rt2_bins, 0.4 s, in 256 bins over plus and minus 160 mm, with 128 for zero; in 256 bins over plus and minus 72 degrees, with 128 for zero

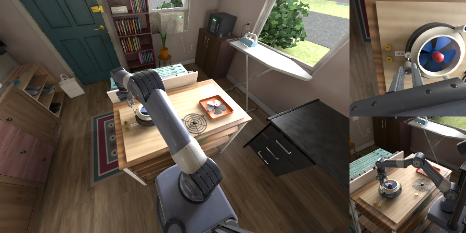R 643 194 216, 0 1 -100, 31 -95 -1, 19. Base. Head -22 52. Camera 12 126 796, 57 -23 -79, -37 -93 0

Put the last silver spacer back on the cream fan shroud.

0 128 128 115 128 128 129 219 128 128 128 128 128
